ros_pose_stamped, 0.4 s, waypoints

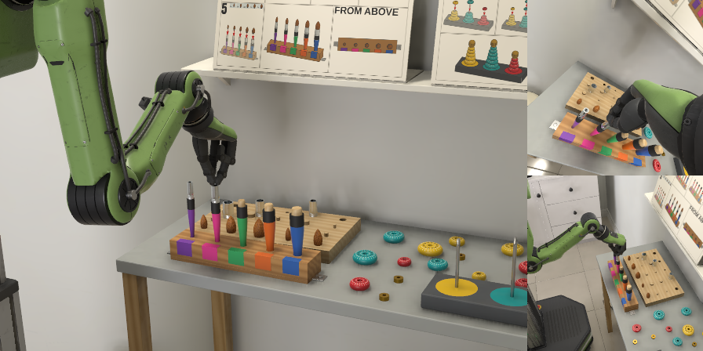R 434 -194 175, 0 0 -100, 99 -14 0, 0, tips 15 44 123, 24 48 125, 6 48 124, -10 44 55. Base. Camera -969 -985 707, 85 42 -31, 43 -90 -3
pose: {position: {x: 0.4337, y: -0.1935, z: 0.1749}, orientation: {x: -0.756, y: -0.654, z: 0.000, w: 0.001}}
gripper: {position: 0.0000}
thumb: {thumb_x: 0.0147, thumb_y: 0.0438, thumb_z: 0.1233}
index: {index_x: 0.0237, index_y: 0.0482, index_z: 0.1248}
middle: {middle_x: 0.0058, middle_y: 0.0484, middle_z: 0.1243}
ring: {ring_x: -0.0099, ring_y: 0.0436, ring_z: 0.0555}
base: {forward: 0.0000, left: 0.0000, turn_left: 0.000}

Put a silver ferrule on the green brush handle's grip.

pose: {position: {x: 0.4674, y: -0.2066, z: 0.1862}, orientation: {x: -0.771, y: -0.637, z: 0.000, w: 0.000}}
gripper: {position: 0.0035}
thumb: {thumb_x: 0.0157, thumb_y: 0.0378, thumb_z: 0.1233}
index: {index_x: 0.0257, index_y: 0.0556, index_z: 0.1258}
middle: {middle_x: 0.0058, middle_y: 0.0569, middle_z: 0.1262}
ring: {ring_x: -0.0099, ring_y: 0.0404, ring_z: 0.0637}
